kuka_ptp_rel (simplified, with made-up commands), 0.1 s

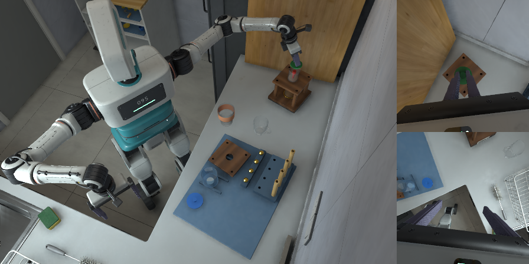R joints 122 54 -104 104 111 -98 49, 429 -272 1095, 0 0 -100, 0 -100 0, 128. L joints 104 111 -85 86 -109 93 -141, 243 762 1032, 13 31 -94, 92 -39 0, 19. Torso joints 383. Base. Camera 981 -167 2198, -49 23 -84, 55 83 -10

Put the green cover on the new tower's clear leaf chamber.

L: PTP_REL {A1 -0.30, A2 0.31, A3 -0.91, A4 0.22, A5 0.20, A6 -1.14, A7 0.30}
L: GRIP(14.8)
